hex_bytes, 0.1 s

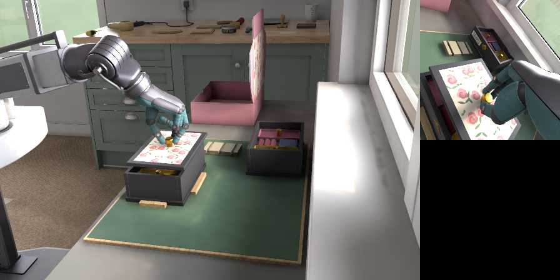R -111 373 933, 0 100 0, 96 0 28, 12, tips 15 33 122, 24 61 122, 5 61 123, -8 29 64, -17 31 56. Base. Camera 502, -2 38 93, 100 4 0

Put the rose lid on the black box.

8187F680D800800800FFF800800800800800800800800800800800800800800800800800800
